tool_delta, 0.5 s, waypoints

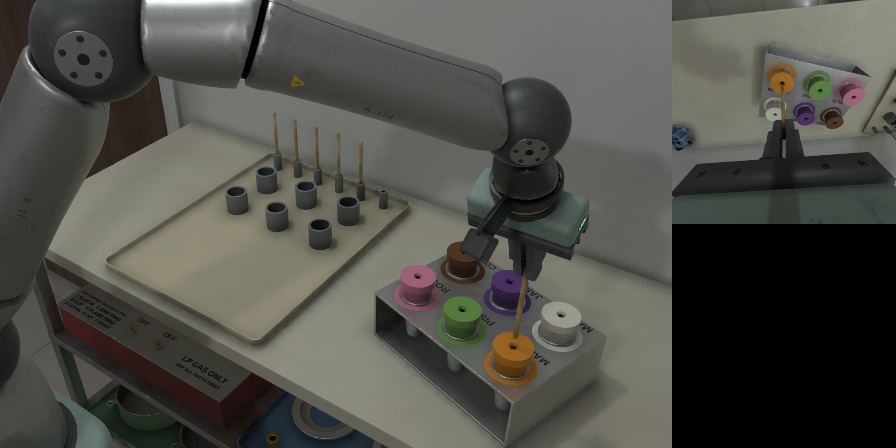R 204 496 622, 20 94 28, -82 0 58, 4. Base. Camera 735, -1 57 82, 100 2 0

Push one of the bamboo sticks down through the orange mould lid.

R509501527500500500496 B500500500
